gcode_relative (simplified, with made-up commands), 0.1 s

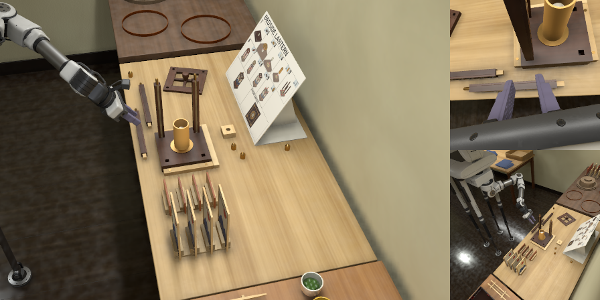R 688 99 123, 60 8 -79, 14 -99 1, 32. Base. Camera 638 -1245 1275, 18 69 -70, 97 -24 2

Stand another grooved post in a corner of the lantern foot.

G91 G1 X-14.8 Y-0.9 Z2.6 A-1.6 B5.3 C5.2 S26.5
